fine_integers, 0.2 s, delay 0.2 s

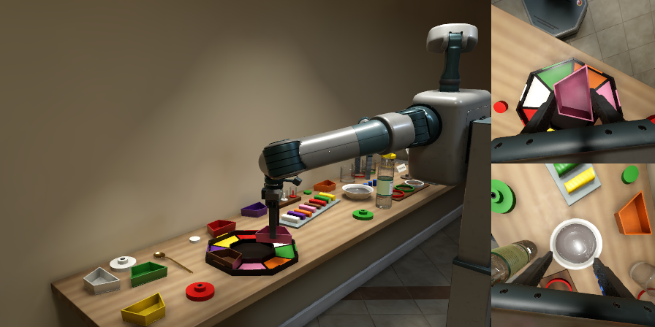R 597 -415 123, 0 0 -100, 86 -51 0, 94. L 468 407 112, -1 0 -100, -56 83 0, 76. Base. Camera -526 1536 764, 69 -68 -26, -71 -71 -1
59731,-41475,12270,-27299,-15527,35,9448,46818,40737,11180,9248,-29923,15,7580,0,0,0

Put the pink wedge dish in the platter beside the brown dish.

59735,-41468,12273,-27300,-15525,41,9448,46733,52135,9887,11902,-29011,-19,7194,6,-4,4
